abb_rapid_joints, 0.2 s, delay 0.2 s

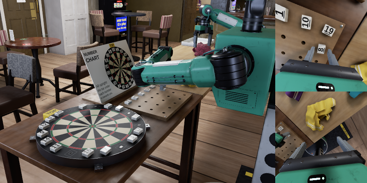R joints 103 91 -78 122 -76 112 -118, 393 -480 253, -1 0 -100, -48 -88 0, 110. L joints 74 -11 -83 73 71 -95 91, 526 -214 27, 0 0 -100, 15 -99 0, 46. Torso joints 575. Base. Camera -65 1085 545, 47 -80 -37, -86 -52 2
T_ROB_R: MoveAbsJ [103.5,90.8,-77.6,121.8,-76.1,111.6,-117.8], vmax, fine, tool0;
T_ROB_R: g_MoveTo 110.0;
T_ROB_L: MoveAbsJ [74.3,-11.3,-82.6,72.8,71.4,-94.9,90.9], vmax, fine, tool0;
T_ROB_L: g_MoveTo 46.0;
Set_torso [574.5];
Set_base [0.0,0.0,0.0];

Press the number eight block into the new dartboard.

T_ROB_L: MoveAbsJ [73.3,-11.4,-83.2,72.4,70.5,-94.0,90.6], vmax, fine, tool0;
Set_base [0.1,0.1,0.0];
